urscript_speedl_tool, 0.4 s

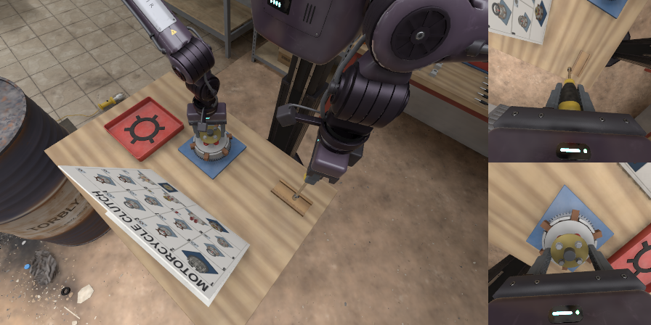R -88 602 432, 0 100 0, -100 -1 -8, 72. L 158 397 197, 1 100 0, 35 0 93, 29. Base. Camera 1539, 4 88 47, 100 -4 0

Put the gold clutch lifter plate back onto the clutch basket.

speedl(in_tool([0.000, 0.000, 0.000, 0.00, 0.00, 0.00]), a=5) # right
rq_move(43) # right
speedl(in_tool([0.000, 0.000, 0.000, 0.00, 0.00, 0.00]), a=5) # left
rq_move(254) # left
set_base([0.000, 0.000, 0.000])
